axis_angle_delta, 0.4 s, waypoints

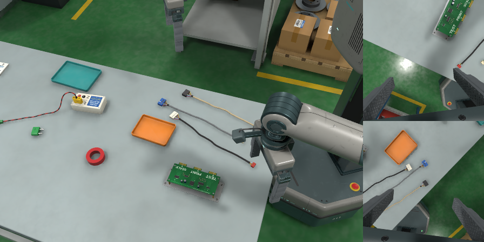R 715 -103 319, 0 0 -100, 0 -100 0, 128. L 595 411 223, 0 0 -100, 0 -100 0, 128. Camera 873 809 1056, -10 -60 -79, -97 23 -5

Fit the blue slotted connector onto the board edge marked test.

right position: 0.1 0.5 -2.5; rotation: -0.05 -0.57 -0.82 4.2; gripper: 11.3
